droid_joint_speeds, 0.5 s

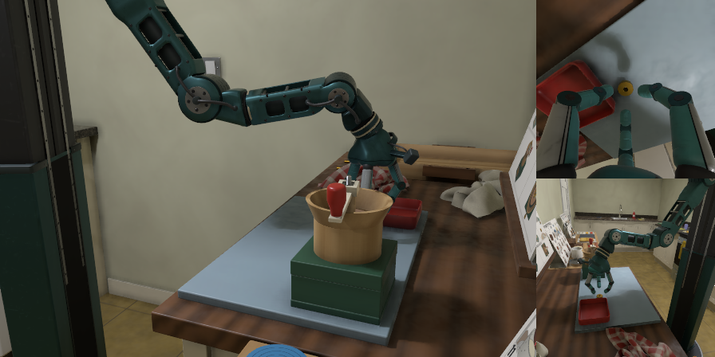R joints 10 27 73 13 -62 160, 593 -72 71, 0 -1 -100, -99 -13 0, 43, tips 0 -30 152, 26 15 152, -26 15 153. Torso joints 825. Base. Camera 411 -966 380, -3 96 -27, 100 2 -2

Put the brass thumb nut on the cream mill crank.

[0.00, 0.02, -0.12, 0.01, 0.08, -0.02, 0.71, 0.000, 0.000, 0.000, 0.000, 0.000, 0.000, 0.000, 0.000, 0.000, 0.000, 0.000, 0.000, 0.000]
